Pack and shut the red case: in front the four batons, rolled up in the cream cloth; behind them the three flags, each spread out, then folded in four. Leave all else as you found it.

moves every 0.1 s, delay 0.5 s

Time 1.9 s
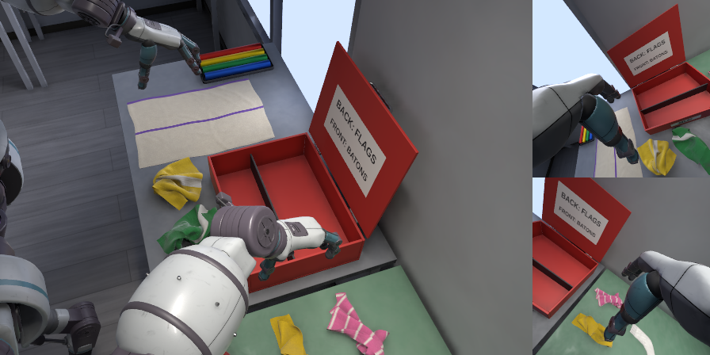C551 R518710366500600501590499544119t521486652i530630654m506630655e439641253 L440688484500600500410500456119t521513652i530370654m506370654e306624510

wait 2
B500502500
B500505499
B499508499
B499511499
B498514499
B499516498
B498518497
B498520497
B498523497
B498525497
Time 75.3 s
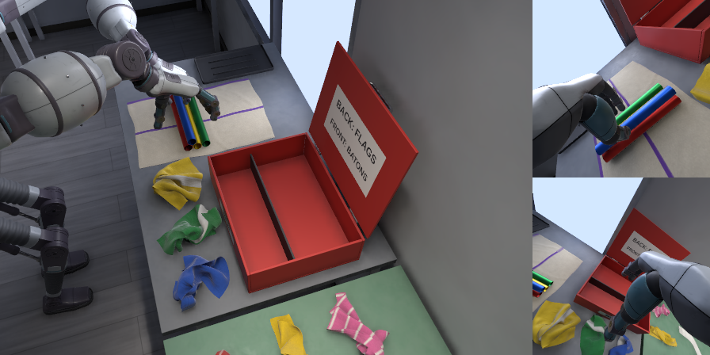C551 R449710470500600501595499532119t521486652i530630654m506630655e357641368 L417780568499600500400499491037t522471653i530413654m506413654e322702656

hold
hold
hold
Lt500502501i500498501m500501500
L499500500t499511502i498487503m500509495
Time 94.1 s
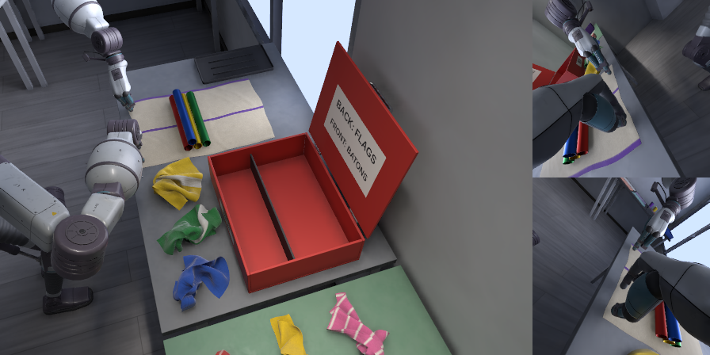C551 R389804522516598507468498595030t522523654i522593655m509554592e395730384 L370803581517598504467502595000t520447653i525435655m509444578e275706670

Lt499535503i501448502m498484557
Lt501548500i504447499m497443569
Lt501543495i505456494m498430548
Lt502527495
Lm500479501
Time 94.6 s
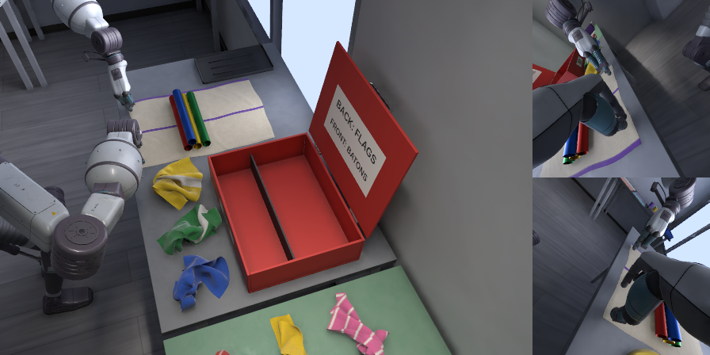C551 R390804522516598507468498595034t521521653i521595655m509555593e395730384 L370803581517598504467502595000t520455653i526434656m509445581e275706670

Lm500487500
Lt500499500i499500500m500502500
L500501500500500501500t500495502i500504501m500508500
R500501500499500502500 L501501500499500502500t500492501i500508500m500511499
R501501500499500503500 L501501500499500503500t500490501i500510500m500509500
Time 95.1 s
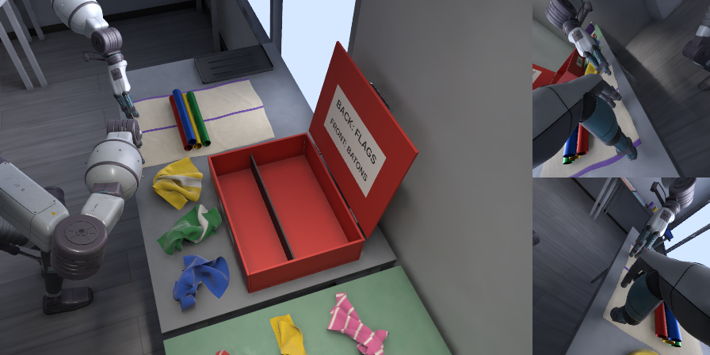C551 R390804522516598507468498595034t521521653i521595655m509555593e395730383 L369803581517598504467502595116t521513652i530373654m506380655e275706670

R501501500499500503500 L501501500499500503500t500488501i500509499m500509500
R501501499499500503500 L501502500499500503500i500509499m500510500e508496499
L501502500i500510500m500505500e506498499
R500501500499500502500 L502501500499500502500t500498498i500506500m500505500e506499499
R500501500499500503500 L501501500499500503500t500494499i500506500m500504500
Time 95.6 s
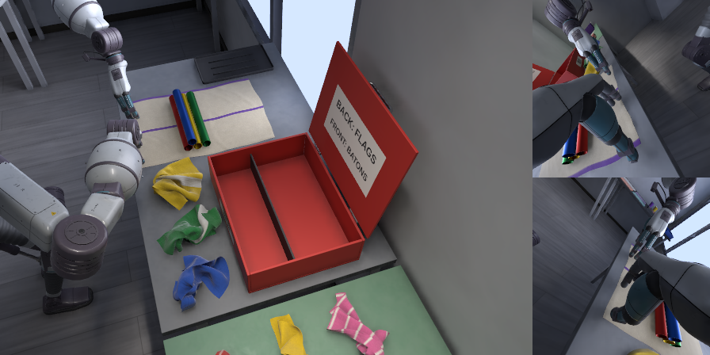C551 R389804522514599507468498595034t521521653i521595655m509555593e396730384 L370803581516599503467502595107t521509653i530380655m506384654e276706670

R501502500499499503500 L501501500499500503500t500491500i500505500
R502501500499500503500 L501501500499500503500t500495500i500501500m500501500
R501501500499500503500 L502501500499500503500t500494500i500505500m500503500
R500501500499500503500 Lt500501500i500501500m499500500
R500501500e502497502 L501501500500500502500t500498500m500499500
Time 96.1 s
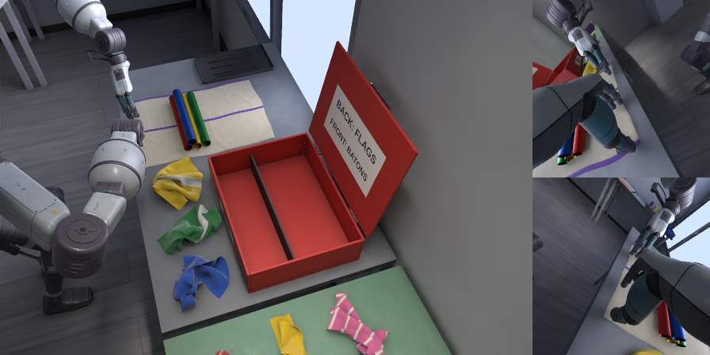C551 R389805522510599505468498595034t521521653i521596655m509555593e396730385 L370804581511599502467502595082t522497653i530393654m506395654e279705670

R501501500499500502500 L501501500499500503500t500495500i500502500m500501500
R501501500499500503500 L501501500499500503500t500485499i500509499m500505499
R501502500499500503500 L502502500499500503500t500499500i500499500m500499500
R500501500500500503500 L501502500499500503500t500502500i500497500m500498500
R501501500500500502500 L501502500t500506500i500495500
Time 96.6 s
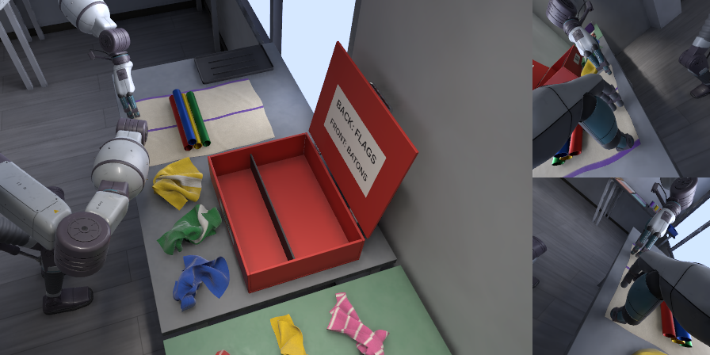C551 R390805522505600504468498595034t521521653i521596655m509555593e397729386 L370805581507600501467502594070t522490653i530399654m506399654e281705670

R501502499499500502500 L500502500i500498500
R500503500 L500503500500500501500t500501500
R500504500 L500504500
R500504500 L500504500
hold
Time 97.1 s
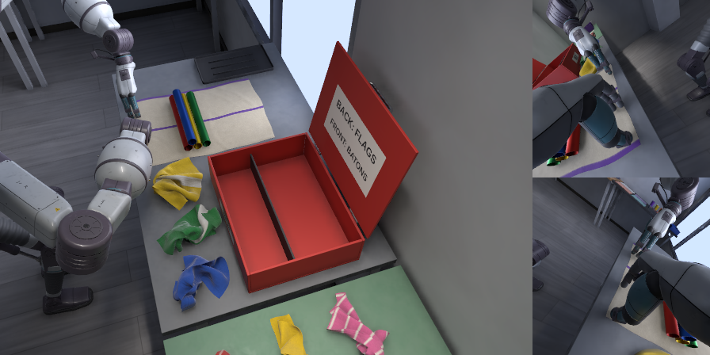C551 R390806522501600503468498595034t521521653i521596655m509555593e397729386 L371805581501600499467502594065t522485653i530399654m506398654e283706669

hold
R500502500
hold
Rt500499500
hold
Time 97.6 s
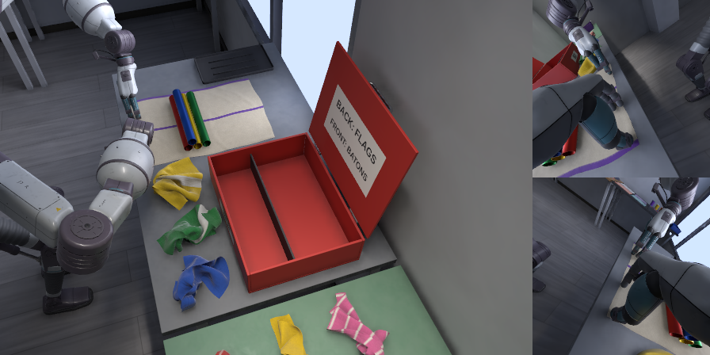C551 R390807521499600502468498595034t522521653i521596655m509555593e398730387 L371807581500600499467501594068t521486653i530398654m506398654e284706669

Li500500501
R500502500501500500500t500501501i500499500 Lt500498500i500501500
L501502499t500493500i500505500m500502500
R500502501t500503500i500497499 L501502498t501485499i500509499m500505500
R500503502t501505499i501494499m500500499 L501502498t502476497i500515499m500508499
R500503502t501512498i502488498m500500496 L501502498t502473495i500517497m500510498
R499502502t502521496i503480496 Lt501484497i500512498m500509499
R499502502t501520496i502481496m500500496 L501501499t500496499i500505499
R499501502t501516497i502486497m500500496 L501501498t499509503i500496502m500499501
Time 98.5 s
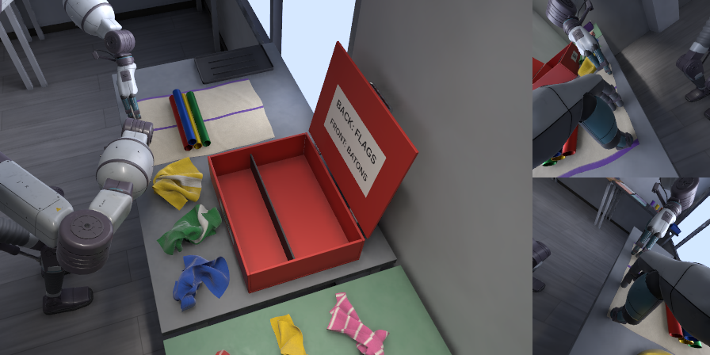C551 R390807522500600502468498595034t521521654i521595655m509555593e398730387 L371807581500600499467501594063t521484653i530401654m506399654e285706669

R499500502t499489503i498513504m500500503 Lt499516503i500491502m500497501
R499500502m500500503 L500501498t499518503i500489502m500495502
R499501502t499487503i498513503 L500501499t499513502i500493501m500499501
R500501502t499493502m500500502 L501502498t499510502i500495501m500499501
R500502502t499497501i500499500m500500502 Lt499505501i501499501m500502500
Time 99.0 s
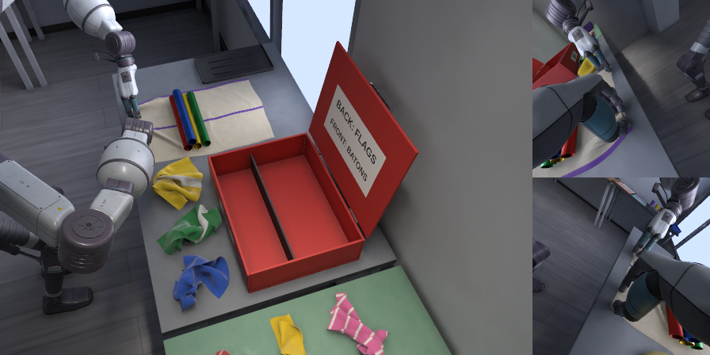C551 R390808523500600502468498595001t523542650i525572651m509555588e398730388 L371807580500600499467501594023t523458650i529418652m506411653e286706669

R500502502t499497501m500500502 L501503498
R500502502t500501500i500498500 Lt500498500i500503500m500503500
R500502502t500505499i500497499 L500503498t500492499i500504499m500502499
R500503502t501513498i501490498m500500497 Lt501483497i500509498m500504499
Rt501519496i502484496m500499496 Lt502479496i500512498m500505499
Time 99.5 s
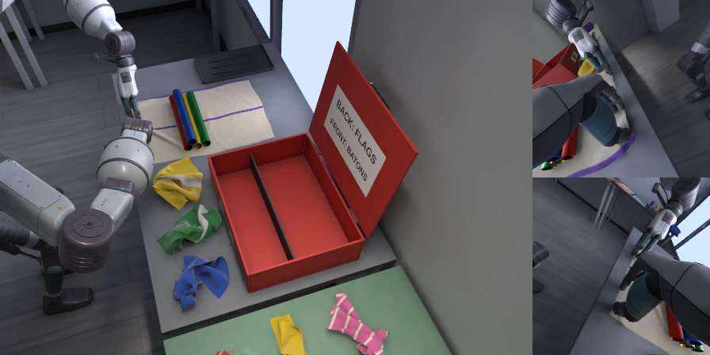C551 R389807524500600502468498595019t522531653i523586655m509554591e399731389 L372806579500600499467501594048t521476653i530407655m506408655e287706669

Rt502519495i503484496m500500496 Lt501486497i500508498
Rt501510497i501491498m500500496 Lt500496500i500503500m500503500
Rt500500501i500501501m500500496 L500501500t499503502i500499501
Rt499497502i499504502m500500496 Lt499505502i500498501
Rt499496502i499504502m500500496 Lm500501500
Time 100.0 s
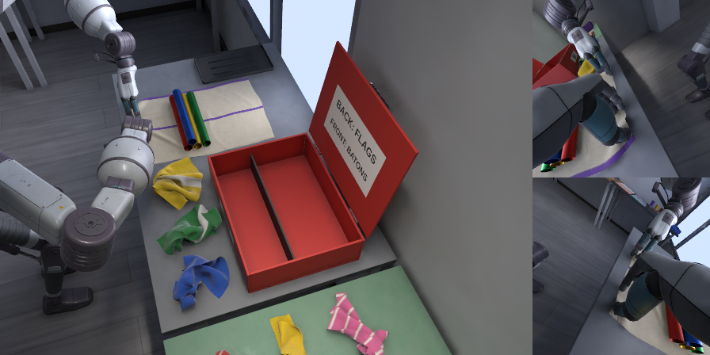C551 R389807524500600502468498595008t522538652i524578653m509554591e399731389 L372807578500600499467501594033t522467652i530415654m506412654e287706669

R500500500i499504502m500500496 Lt500504501i500499501m500501501
Rt500497501m500501498 Lt500504501i500499501
Rt500497501m500500501 Lt500504501
Rm500500503 Lm500501500
Rt500497501i500502500m500500504
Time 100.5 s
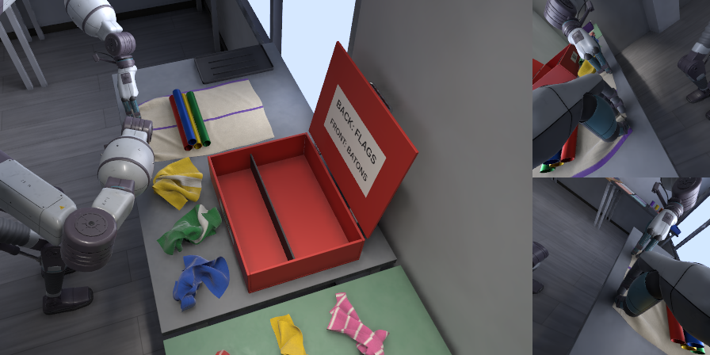C551 R389808524500600502468498595000t522548651i525571653m509554584e399731389 L372807578501600499467501594022t522460652i530419653m506416654e287706669

Rm500500504
Ri500502501
Rt500496501i500502501m500500503 Lt500504501i500498500m500499500
Rt500494501m500500503 L501502499
R500501501t500493501i499503500 Lt500505501i500497501
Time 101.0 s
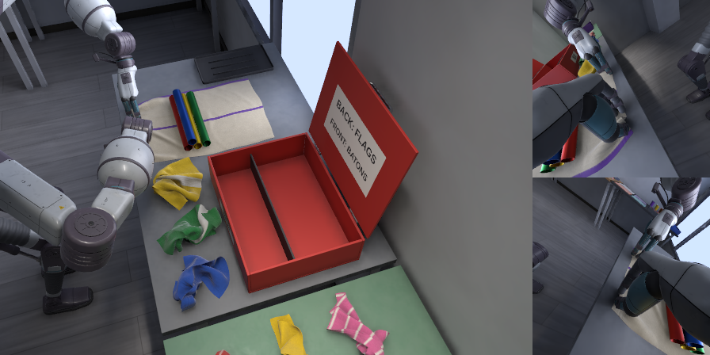C551 R389807524500600502468498595000t522545652i524574654m509555584e399731389 L372807578501600499467501594024t522463652i530419654m506417654e287706669

Rt500495501i499501500m500500503 L501502499t500502501i500500501m500502500
R500502501 L501502499t500499500m500501500
Rt500500501m499500503 L501503498t501490498i500505498m500503499
R500502501t500502500i500497500 Lt502479494i500512496m500507498
Rt501512497i502489497m500500498 L500502498t503472491i499517495m500510497
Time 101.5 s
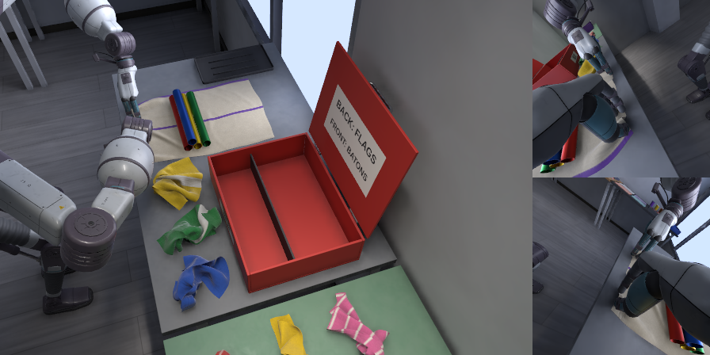C551 R389807525500600502468498595004t522541653i524577655m509554589e399731389 L372807578500600499467501594027t522465653i530417654m506417654e288706669

Rt502522493i504479493m500499496 L501501498
Rt503527490i505475490 Lt501487495i500510497m500506498
Rm500500496 L501500498t502487495i500512496m500504499
R500500501t502522491i502479491m500500496 Lt502486495i500513496m500504500e503498499
Rm500500496 L500501498t502486495
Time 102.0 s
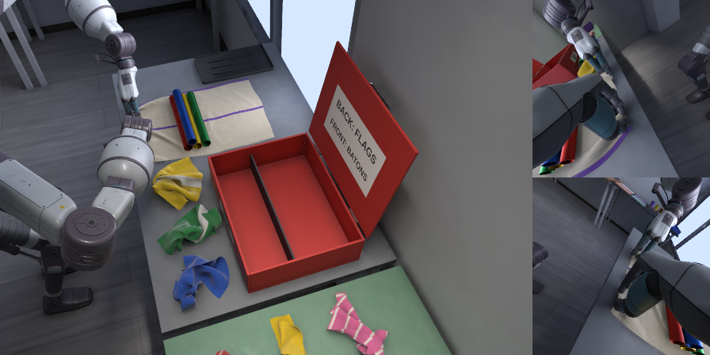C551 R389807525500600502468498595000t522543653i524573654m508554592e399731390 L372807577500600499467501594001t523447648i530428651m506424652e288706668

Rt505520492i498482491m500500496 L500501499t502485494i500515495m500503500
R499501500i497486493m500500496 L500501499t502484494i499516495m500504499
Ri498486493m501500496 L500501499
R500500501t506488506i494513505m500500510 Lt502483493i499516494m501504499
Rt505488507i493514506 Lt503482492i500517493m501505498
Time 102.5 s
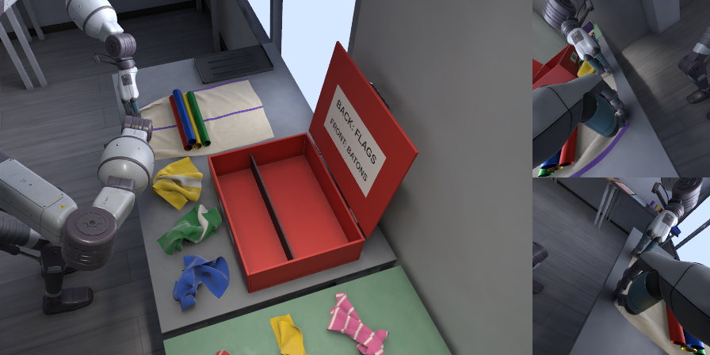C551 R389807525500600502468498595000t518557648i532560651m508554585e399731390 L373807576500600499467501594000t522445649i530428653m506431651e289706668

Rt504490506i493510505 Lt503481492
Rt508494505i497505504m500501503 Lm500505498
Rt509495504i499504503
Rt509497503i499502501 L500502500i499518493
Rt509496502i499503501
